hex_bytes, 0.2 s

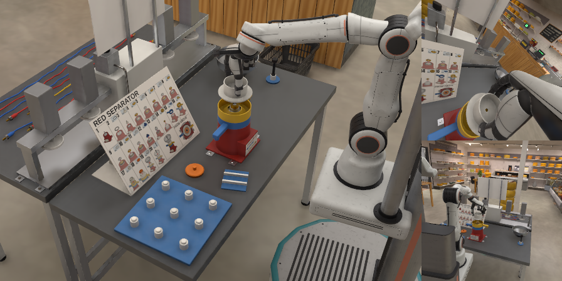R 85 1030 1526, 0 100 1, -17 -1 98, 79, tips 22 15 177, 34 115 178, 9 116 178, -15 60 79, -32 60 72. Base. Camera 2086, 0 65 76, 100 0 0

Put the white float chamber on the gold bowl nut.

80C7EA93480080080087B7EE8017FF800800800800800800800800800800800800800800800
